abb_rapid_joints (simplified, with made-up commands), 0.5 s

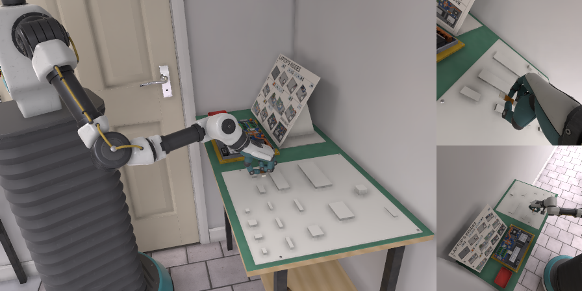R joints 5 33 87 13 -56 32, 474 -492 48, 6 -3 -100, 88 -46 7, 2, tips 18 34 106, 19 57 107, 6 43 68, -10 41 61, -21 40 55. Torso joints 436. Base. Camera -144 -1198 642, 49 74 -46, 81 -58 -7
MoveAbsJ [4.8,33.2,86.5,12.7,-55.5,31.7], v10, fine, tool0;
g_MoveTo 1.7;
Set_thumb [17.9,33.7,106.3];
Set_index [18.8,57.2,107.5];
Set_middle [6.4,43.5,68.3];
Set_ring [-9.6,41.3,60.9];
Set_little [-21.2,40.4,55.0];
Set_torso [435.8];
Set_base [0.0,0.0,0.0];

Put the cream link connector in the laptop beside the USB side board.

MoveAbsJ [18.9,10.6,78.8,-7.8,-60.7,27.7], v400, fine, tool0;
g_MoveTo 0.0;
Set_thumb [18.1,35.1,105.1];
Set_index [19.4,54.8,106.5];
Set_middle [6.4,43.4,69.0];
Set_ring [-9.7,40.4,61.4];
Set_little [-20.9,40.4,54.7];
